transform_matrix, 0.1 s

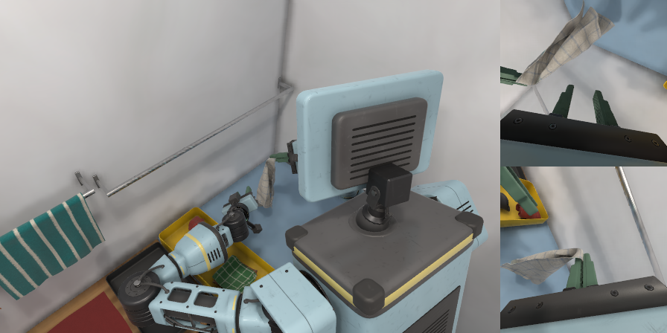R 536 -65 335, 75 50 -43, 53 -5 85, 2. L 506 81 256, 75 -57 -34, 34 77 -54, 36. Base. Camera -122 456 1099, 60 -39 -70, -52 -85 2
right matrix: -0.399 0.527 0.750 0.536 0.865 -0.055 0.498 -0.065 0.304 0.848 -0.434 0.335; gripper: 0.002
left matrix: -0.571 0.338 0.748 0.506 -0.290 0.770 -0.569 0.081 -0.768 -0.541 -0.342 0.256; gripper: 0.036
base: 0.000 0.000 0.000

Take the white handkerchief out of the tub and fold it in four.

right matrix: -0.399 0.527 0.750 0.536 0.865 -0.054 0.498 -0.065 0.303 0.848 -0.434 0.335; gripper: 0.003
left matrix: -0.616 0.257 0.745 0.506 -0.383 0.729 -0.568 0.080 -0.688 -0.635 -0.350 0.254; gripper: 0.033
